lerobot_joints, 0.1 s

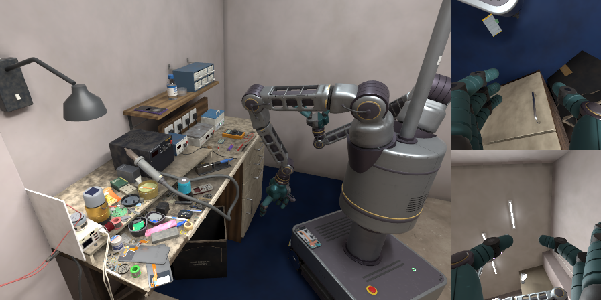R joints 43 108 44 69 66 113 2, 687 -114 975, 13 16 98, 63 75 -21, 58, tips 0 -44 218, 37 159 211, 0 42 221, -37 165 206. L joints 40 79 1 115 17 -41 -129, 432 333 374, 22 8 -97, -32 95 1, 128, tips 0 81 232, 37 -75 235, 0 -76 234, -37 -75 235. Torso joints 21. Camera -702 1115 1503, 81 -34 -47, -39 -92 -1
{"right_j1.pos": 43.2, "right_j2.pos": 107.8, "right_j3.pos": 44.3, "right_j4.pos": 68.8, "right_j5.pos": 66.2, "right_j6.pos": 112.9, "right_j7.pos": 1.5, "right_grip.pos": 29, "right_thumb_x.pos": 0.0, "right_thumb_y.pos": -44.2, "right_thumb_z.pos": 218.4, "right_index_x.pos": 36.8, "right_index_y.pos": 159.4, "right_index_z.pos": 210.9, "right_middle_x.pos": 0.0, "right_middle_y.pos": 42.0, "right_middle_z.pos": 221.3, "right_ring_x.pos": -36.8, "right_ring_y.pos": 164.6, "right_ring_z.pos": 206.2, "left_j1.pos": 39.6, "left_j2.pos": 78.7, "left_j3.pos": 1.0, "left_j4.pos": 115.0, "left_j5.pos": 17.0, "left_j6.pos": -40.9, "left_j7.pos": -128.9, "left_grip.pos": 63, "left_thumb_x.pos": 0.0, "left_thumb_y.pos": 80.6, "left_thumb_z.pos": 232.3, "left_index_x.pos": 36.8, "left_index_y.pos": -75.5, "left_index_z.pos": 234.5, "left_middle_x.pos": 0.0, "left_middle_y.pos": -75.5, "left_middle_z.pos": 234.3, "left_ring_x.pos": -36.8, "left_ring_y.pos": -75.2, "left_ring_z.pos": 234.6, "t1.pos": 20.5}

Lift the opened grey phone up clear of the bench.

{"right_j1.pos": 43.3, "right_j2.pos": 107.8, "right_j3.pos": 44.3, "right_j4.pos": 68.9, "right_j5.pos": 66.2, "right_j6.pos": 112.8, "right_j7.pos": 1.5, "right_grip.pos": 29, "right_thumb_x.pos": 0.0, "right_thumb_y.pos": -44.3, "right_thumb_z.pos": 218.4, "right_index_x.pos": 36.9, "right_index_y.pos": 165.5, "right_index_z.pos": 204.8, "right_middle_x.pos": 0.0, "right_middle_y.pos": 42.0, "right_middle_z.pos": 220.8, "right_ring_x.pos": -36.9, "right_ring_y.pos": 163.9, "right_ring_z.pos": 206.5, "left_j1.pos": 42.2, "left_j2.pos": 78.3, "left_j3.pos": 3.4, "left_j4.pos": 118.1, "left_j5.pos": 19.8, "left_j6.pos": -43.7, "left_j7.pos": -123.4, "left_grip.pos": 64, "left_thumb_x.pos": 0.0, "left_thumb_y.pos": 79.9, "left_thumb_z.pos": 232.2, "left_index_x.pos": 36.9, "left_index_y.pos": -77.0, "left_index_z.pos": 234.5, "left_middle_x.pos": 0.0, "left_middle_y.pos": -76.6, "left_middle_z.pos": 234.8, "left_ring_x.pos": -36.9, "left_ring_y.pos": -76.8, "left_ring_z.pos": 234.6, "t1.pos": 20.7}
